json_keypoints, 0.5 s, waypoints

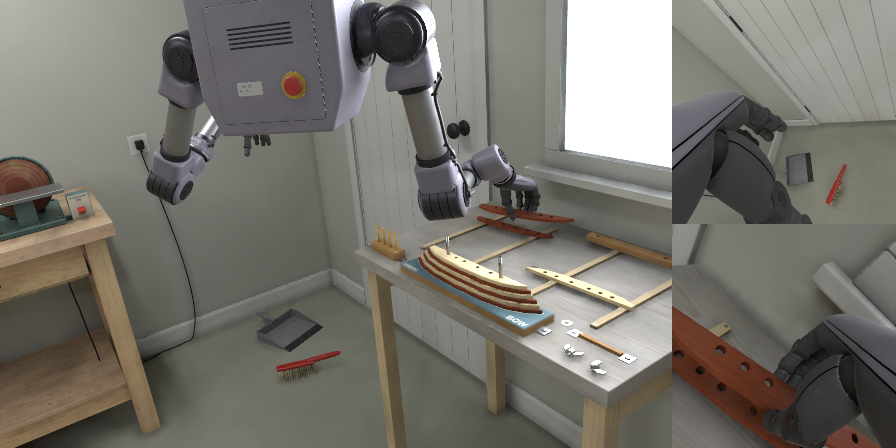R 526 -384 63, 10 -9 -99, 87 -48 13, 27, tips 14 25 124, 22 67 126, 5 67 125, -13 68 122, -31 61 109. L 459 354 294, 1 0 -100, -100 1 -1, 96, tips 15 12 123, 26 -105 124, 5 -106 125, -16 -106 122, -39 -100 104. Base. Camera -1006 -477 661, 86 36 -36, 34 -93 -13
{"right": {"points": [514.0, -372.8, 181.8, 505.7, -372.4, 59.8, 546.5, -394.9, 66.0], "thumb": [14.2, 25.2, 124.0], "index": [22.2, 66.8, 125.7], "middle": [5.0, 67.5, 125.3], "ring": [-12.6, 67.8, 121.7], "little": [-31.1, 61.5, 109.2]}, "left": {"points": [458.1, 354.1, 413.6, 400.8, 355.2, 293.2, 516.8, 353.6, 294.0], "thumb": [15.0, 12.2, 123.0], "index": [25.9, -105.4, 124.4], "middle": [5.0, -106.2, 125.3], "ring": [-16.1, -106.3, 121.7], "little": [-39.3, -100.2, 103.7]}, "base": [0.0, 0.0, 0.000]}

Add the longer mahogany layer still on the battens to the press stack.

{"right": {"points": [345.9, -332.7, 265.2, 332.3, -326.1, 145.0, 361.4, -340.5, 145.3], "thumb": [19.9, 68.5, 103.3], "index": [20.2, 40.7, 115.6], "middle": [5.0, 54.5, 121.0], "ring": [-12.5, 60.6, 120.0], "little": [-31.4, 61.9, 109.2]}, "left": {"points": [458.7, 353.4, 413.6, 401.6, 354.5, 293.1, 517.6, 352.9, 294.0], "thumb": [15.0, 12.0, 123.1], "little": [-39.7, -100.1, 103.8]}}
